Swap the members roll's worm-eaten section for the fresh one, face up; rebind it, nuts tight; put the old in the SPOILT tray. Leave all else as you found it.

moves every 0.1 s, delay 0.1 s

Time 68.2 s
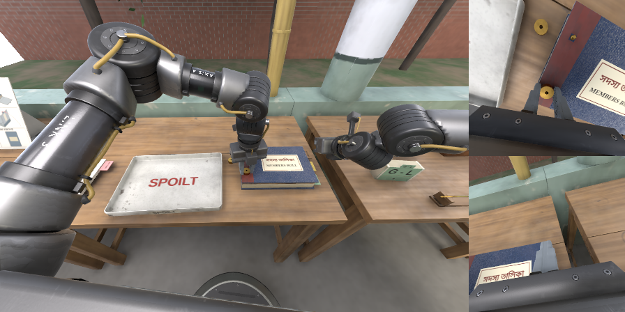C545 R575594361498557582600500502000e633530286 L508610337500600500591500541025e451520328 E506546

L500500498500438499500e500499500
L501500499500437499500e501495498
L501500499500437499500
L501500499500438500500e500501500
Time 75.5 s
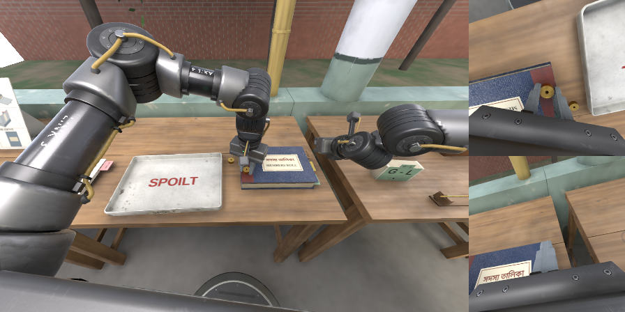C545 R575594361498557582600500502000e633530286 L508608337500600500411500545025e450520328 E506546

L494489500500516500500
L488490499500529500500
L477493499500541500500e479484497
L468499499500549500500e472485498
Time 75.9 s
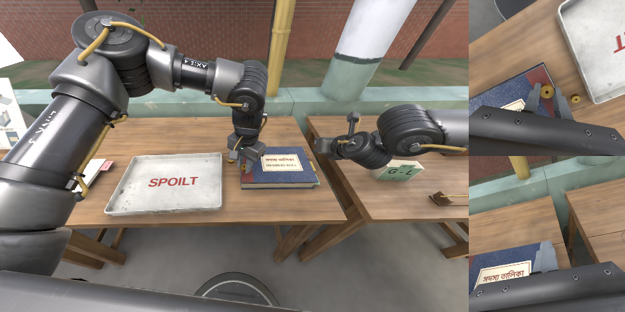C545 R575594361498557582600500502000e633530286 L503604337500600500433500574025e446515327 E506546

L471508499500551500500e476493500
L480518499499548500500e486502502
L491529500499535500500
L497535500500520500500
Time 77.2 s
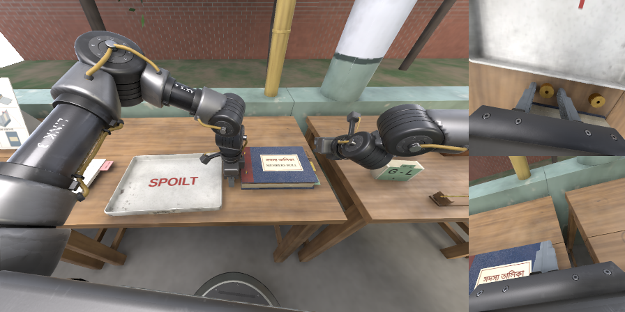C545 R575594361498557582600500502000e633530286 L494622337500600500499500600042e440523331 E506546

R500501498499500500500 L500494500
R500502496498500500500 L500488500501501500497
R499503493497500500500 L500480500503505501500
R499505490496500500500 L500476500505509501500
R500507488495500500500 L500474502508516502496e504472489
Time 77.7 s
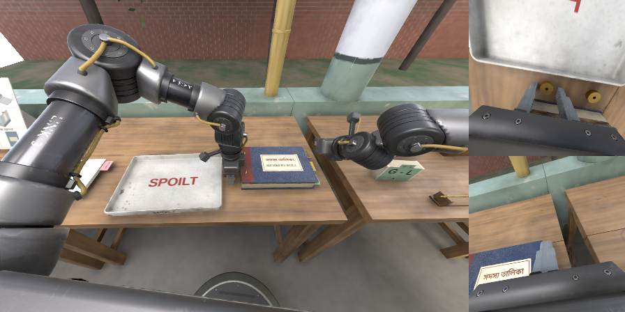C545 R575595359498560580600500502000e633529286 L494617337500600503503497600039e440518329 E506546

R500508487494500500500 L500476503511521503490
R500507487494501499500e495491503 L500479503513526504500
R500506488495501499500e494490503 L500482504515529505495
R499504492496501500500 L499483504515530507500
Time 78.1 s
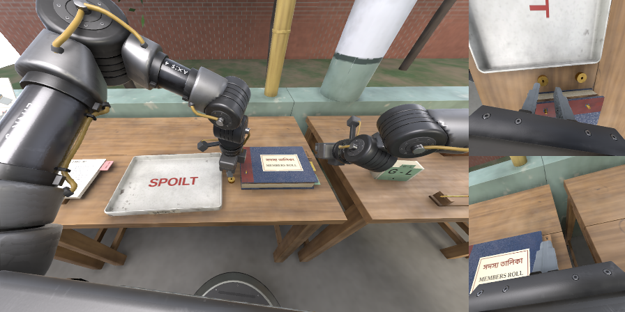C545 R575598354499566575600500502000e631526287 L494608338499598519534483592024e442507324 E506546

R500503495497500500500 L500484504515530509494
R500501498 L502486506516529511500
L503489508516528513494
L503492511516528515500e526489488
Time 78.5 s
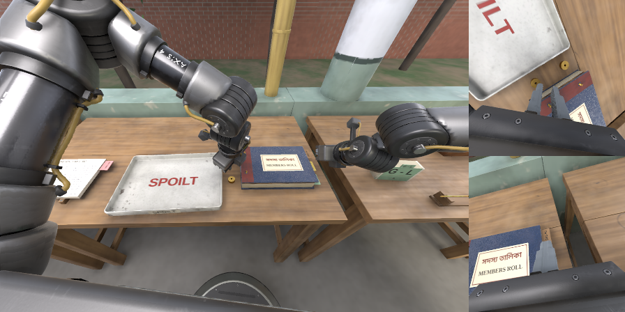C545 R575599352499568573600500502000e631526287 L495601340499591540571472565012e449500319 E506546

R500500500 L504494514516527516496e527492489
L505497515515526517500e530498490
L506498516515524518495
L506499515514521517500
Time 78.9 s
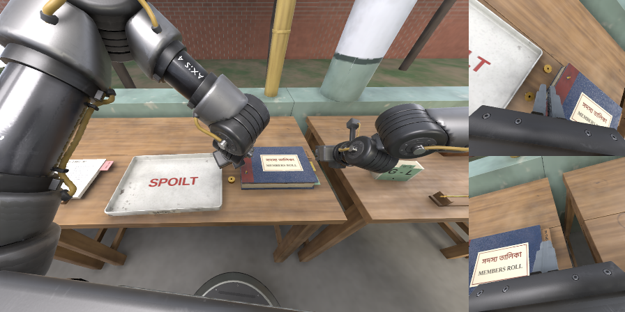C545 R575599352499568573600500502000e631526287 L496600346498580560594482528000e461499315 E506546

L506499512512518515500
L504499509509513511500
L502499506506508507500
L501499503503504504500
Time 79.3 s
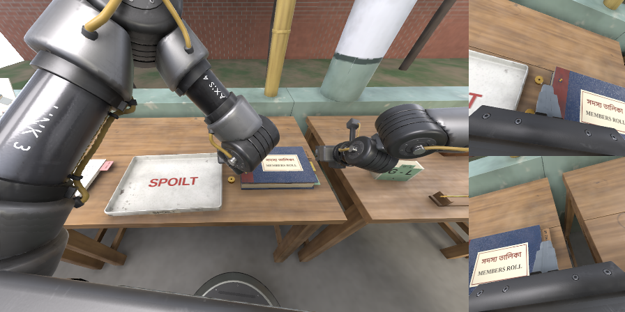C545 R575599352499568573600500502000e631526287 L499599351499570572600498504000e468501313 E506546

hold
hold
hold
R499506499 L500507500
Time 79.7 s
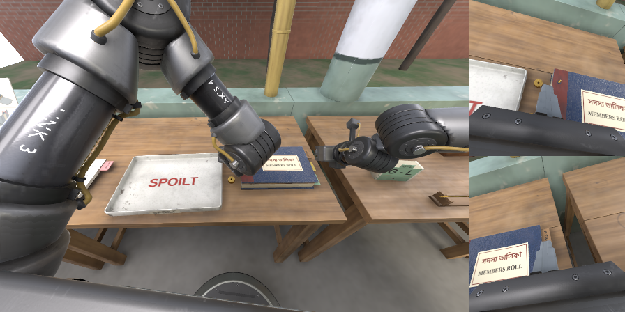C545 R575599352499568573600500502000e631526287 L499599351499568573600500501000e469501313 E506546

R499514499 L500514500
R499522500500501500500 L501522500
R499525500 L501525500
R498521499 L501521500
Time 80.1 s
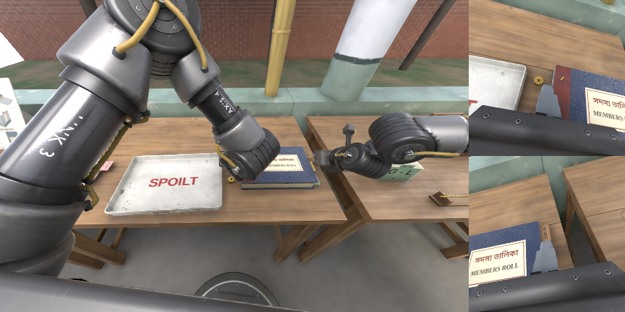C545 R574607352500568573600500501000e630532289 L499607351499568573600500501000e472508315 E506546

R497514499 L502513500e504515506
R494506499 L505506499
R492502500 L507502500
R492500500 L507500500
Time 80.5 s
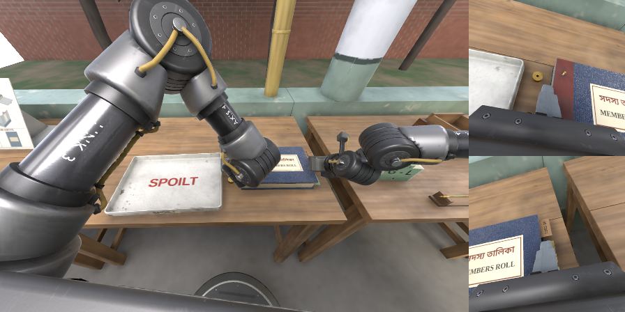C545 R573610352500568573600499501000e629534292 L501611351499568573600500501000e474512317 E506546

R493499500 L506499500
R493496500 L507496500
R493492500 L506492500
R493486500 L506486499
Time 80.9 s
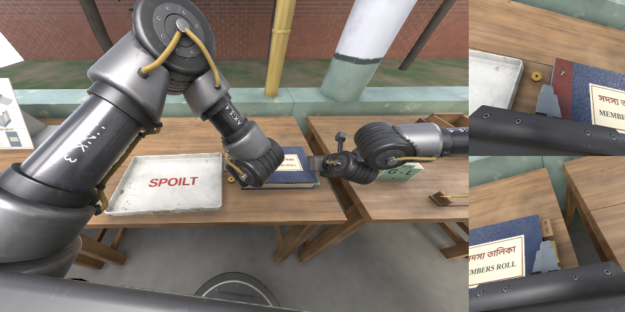C545 R572609352502568573600498500000e627532293 L501609351497569573600502502000e474511316 E506546

R493482499 L506482499
R493481499e499484496 L506482499
R493484499e499486496 L506485499
R493490499 L506491499
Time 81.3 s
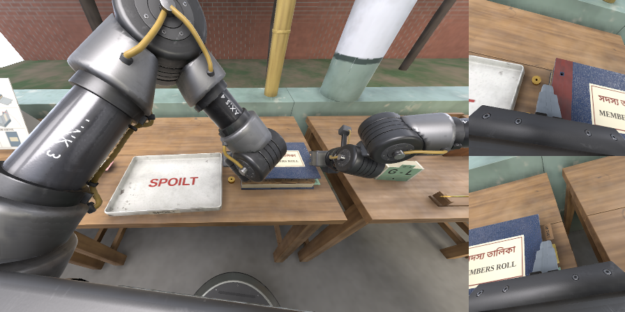C545 R573603352502568573600498500000e626527292 L501603352497568573600502503000e472506314 E506546

hold
L506498499
R494498500
L506499499
hold
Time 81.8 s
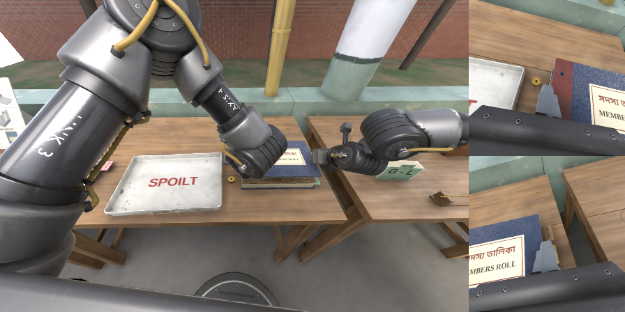C545 R573602352502568573600498500000e626526292 L501602352497568573600502503000e471505314 E506546

R494498504 L506499503
R495499512 L508499511
R497499524 L510500523
R500499538 L513501537e483514516
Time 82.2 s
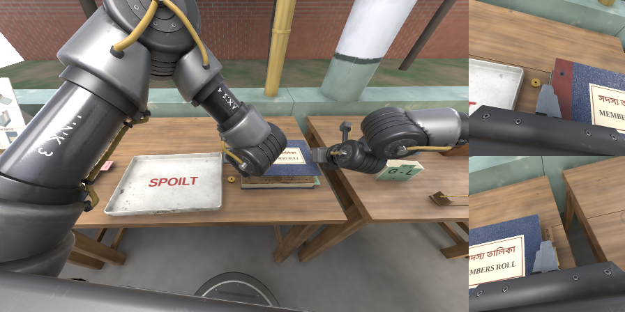C545 R573602355502568573600498500000e627527292 L502602355497568573600502503000e469506316 E506546

R502499549 L515500548e478520520
R503500554 L516501553e480522519
R503499556 L516500556e482526518
R503498557 L516499556e489526515
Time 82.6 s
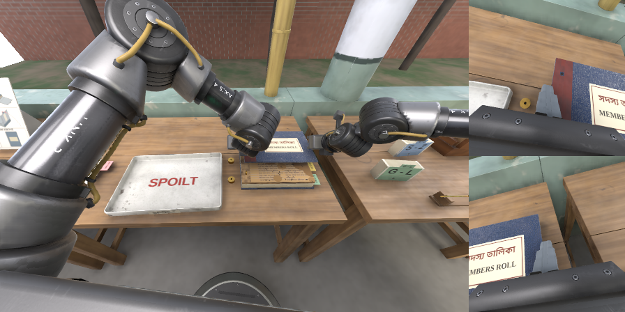C545 R577603374502569573600498499000e625532295 L505603374496569573600502503000e462515323 E506546

R503499556 L516500555e495530513
R502501554501498502500 L515502553e500530510
R501508547 L514509546e504533508
R500517537 L513518536e506537507
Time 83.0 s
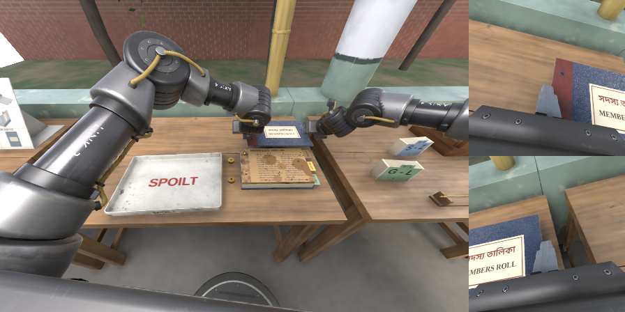C545 R581604397501569573600498500000e617536302 L509604396496569573600502503000e462528327 E506546

R498526525 L511528523
R496531515 L509533514e504536504
R494529507 L507530507e501532504
R493522503 L506522502
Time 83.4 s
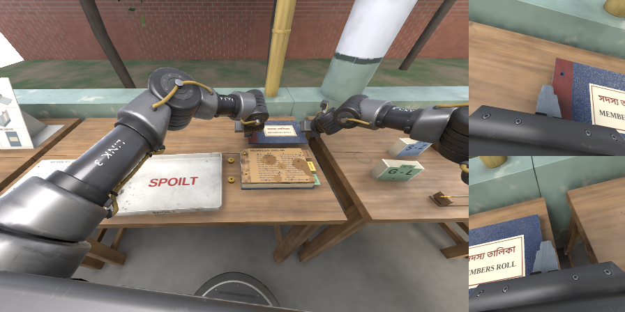C545 R583616406501569573600498500000e613545306 L511616406497569573600502503000e464542329 E506546

R494513501 L505513499
R495506500 L504506499
R498501500 L501503498
R501500500 L498500499
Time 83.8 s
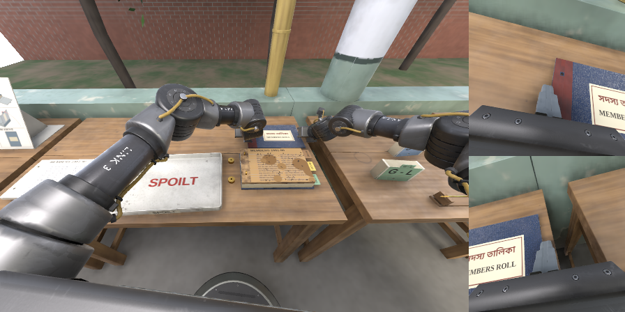C545 R583621407501568573600499500000e612548307 L511621406497568573600502502000e464546330 E506546

R503500500 L496499499
R505499500 L494499500
R504499499
hold
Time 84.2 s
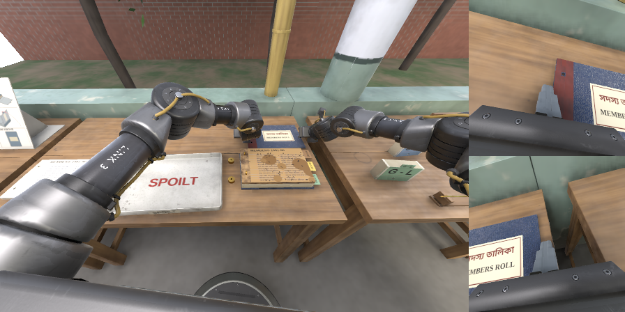C545 R584621407499568573600500501000e614548306 L509621406499568573600500501000e461545331 E506546

hold
L499500500
hold
hold
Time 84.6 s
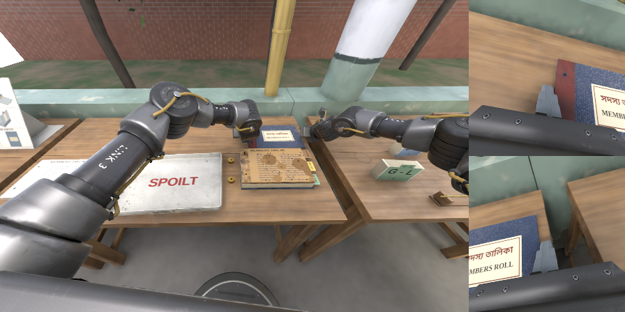C545 R584620407499568573600500501000e614548306 L509621406499568573600500501000e461545331 E506546

hold
R501493500 L500493499
R500485500 L500485499
R499471499 L500471499
R499461497e503473495 L500461497
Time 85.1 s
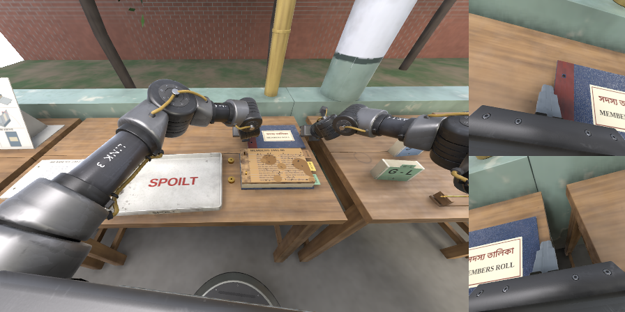C545 R584617407499568573600500501000e614545305 L509617406499568573600500501000e460541330 E506546

R497460488 L498460488
R495467476 L495467476
R492481462 L493480462e486476499
R491491452 L492491452e488479498
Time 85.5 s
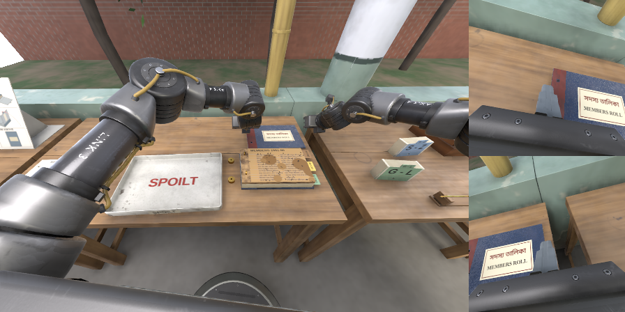C545 R583602400499568573600500501000e620535300 L508602399499568573600500501000e455529330 E506546

R489498445 L491498446e495477495
R489499444 L491499444e505470490
R488500443 L490500442e516463483
R489500443 L489501443e522464480
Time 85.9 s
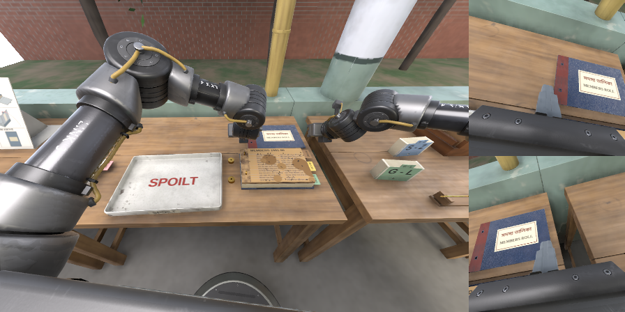C545 R579601378499568574600500501000e628531292 L504601378500568573600500501000e456518326 E506546

R489500444 L489501444e528466476
R490500449 L490500449e527474478
R492501461 L492501460e522484483
R495501474 L494501473e517490487
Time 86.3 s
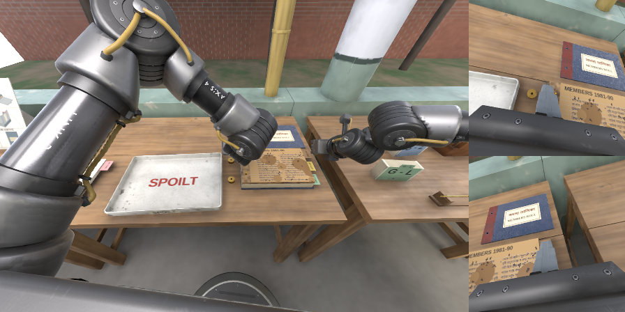C545 R574601357499568574600500501000e630528289 L500601356499568573600500501000e465507318 E506546

R497501488 L497502487e511493491
L499501496e505497496
hold
hold
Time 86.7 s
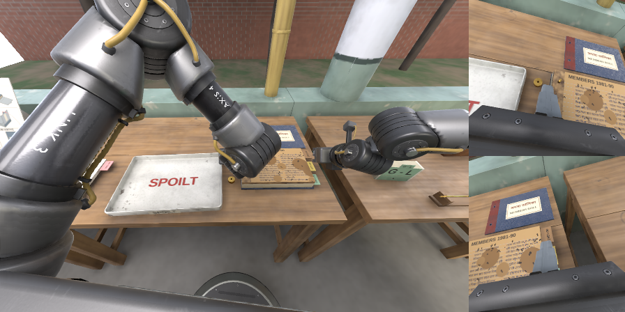C545 R573601352499568573600500501000e629527289 L499601351499568573600500501000e468505316 E506546

hold
R499507499 L501508500
R499515499 L502515500
R499523500 L502522501
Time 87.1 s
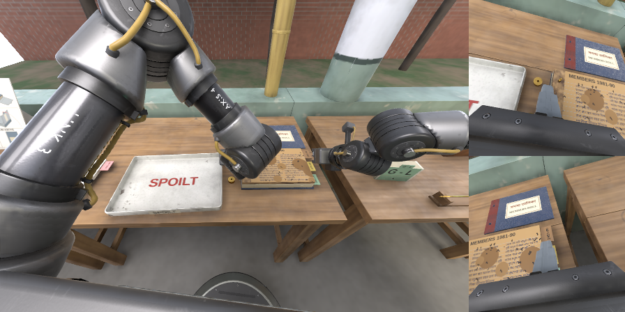C545 R573604352499568573600500501000e629529290 L500604351499568573600500501000e469508317 E506546

R499525500 L502525501
R499521500 L502521500
R498514500 L502514500
R495507499 L505507500
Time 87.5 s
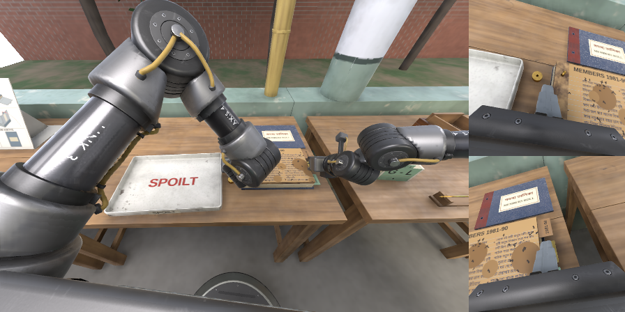C545 R572612352499568573600500501000e629536291 L500612351499569573600500501000e472515319 E506546

R492502499 L507503500
R492500500 L507500499
R493499500 L507499499
R493495500 L507495499
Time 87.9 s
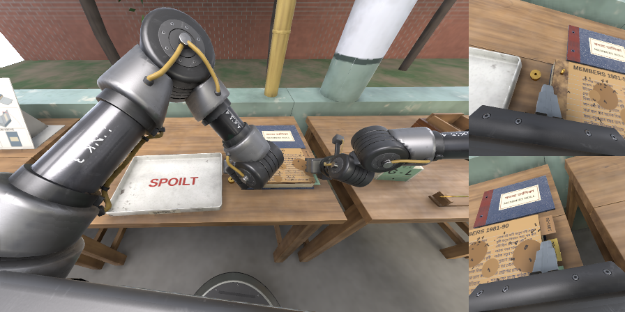C545 R571613352501568573600499500000e627536294 L502613352497568573600502502000e474516318 E506546

R493489500e495486501 L507490499
R493481500e496482499 L507482499
R493475499e497480497 L507475499
R494474499e499481495 L507474499
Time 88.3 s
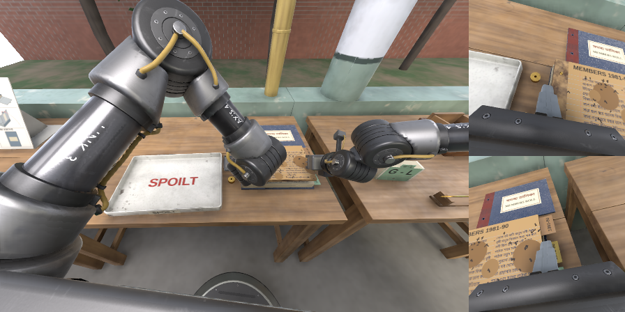C545 R571607352502568573600498500000e625529294 L502607352496568573600502503000e472511317 E506546

R493477499 L507477498
R493485500 L506485499
R493492500
R493497500
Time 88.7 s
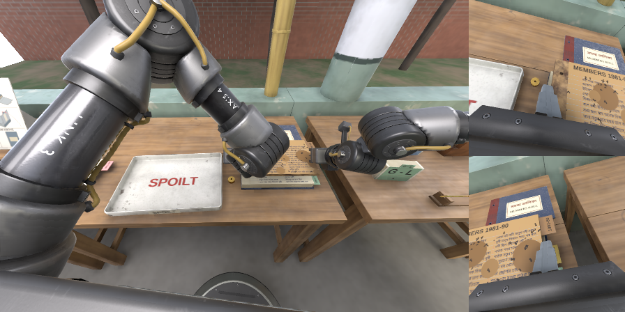C545 R571601352502568573600498500000e625525293 L502601352497568573600502503000e470507316 E506546

hold
hold
hold
R486498504 L499498503
R478498510 L491499509
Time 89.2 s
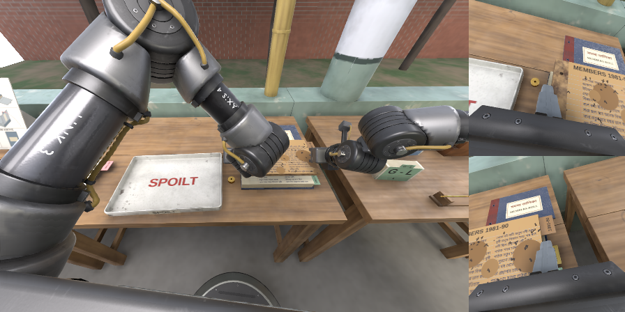C545 R571601352502568573600498500000e624524293 L502601352497568573600502503000e469506316 E506546

R465498519 L479499518e471497511
R455499526 L468500525e458498514
R447499530 L460499530e446499516
R445498532 L458500532e440502515
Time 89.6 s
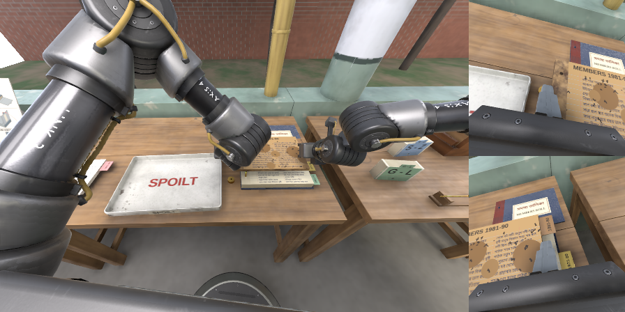C545 R559602361502569573600498500000e609523304 L490601360497568573600502503000e454506321 E506546

R444497533 L457498533e431509516
R444498532 L458499532e425518514
R444498532 L458499532e421526511
R443499532 L457499533
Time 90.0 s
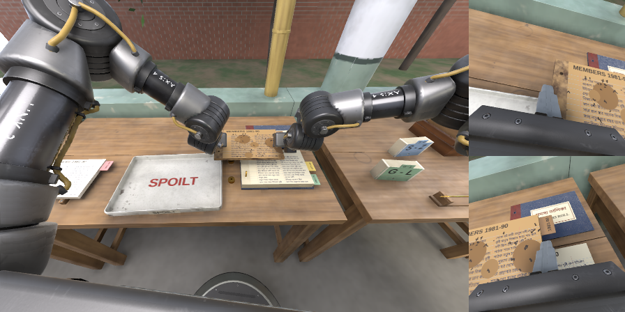C545 R540602374502569573600498500000e590525313 L471602373497569573600502502000e426512327 E506546

R443498533 L457498533
R444498532 L458498533e436519491
R445498531 L458497532e440524489
R445498531 L458498532e448521487
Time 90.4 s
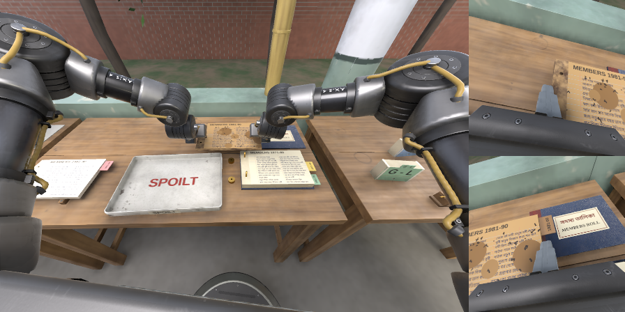C545 R521602388502569572600498500000e570529318 L452602387497569573600502502000e401521325 E506546

R445500531 L459500532e458516486
R448503529 L462502530e467514488
R457512523 L470511525501502498500e474520492
R466522517 L479521518e480528496
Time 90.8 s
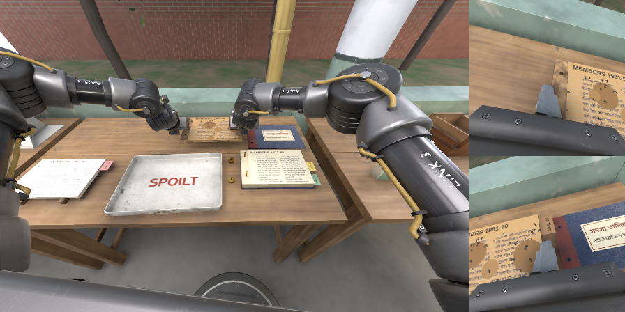C545 R503604401502569572600498500000e549536319 L434604400497569573600502502000e387528320 E506546

R476531510 L489531511e488531500
R484533505 L497532506
R489527501 L502526503
R492519499 L504517501
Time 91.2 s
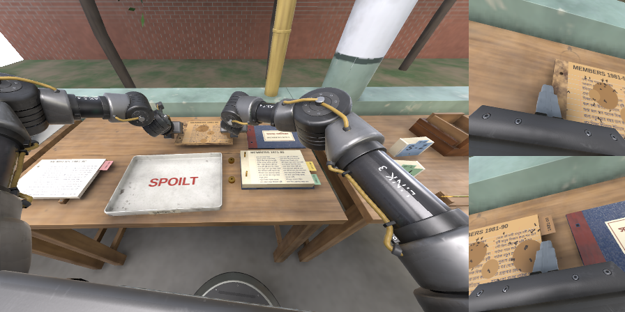C545 R497616405501569573600498500000e541547319 L427616404498568573600501502000e384538321 E506546

R494510499 L504508499
R496504498 L503503499
R499501498 L500500499
R502500499 L497499499
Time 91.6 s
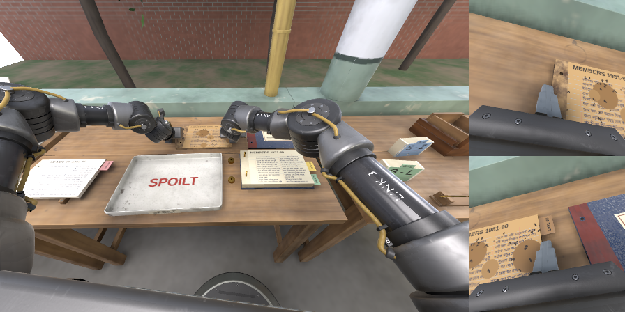C545 R496620405501568573600499500000e542549319 L427620405498568573600501501000e384540321 E506546

R504500500 L496499499
R505499500 L495499500
R504499500
L499499500
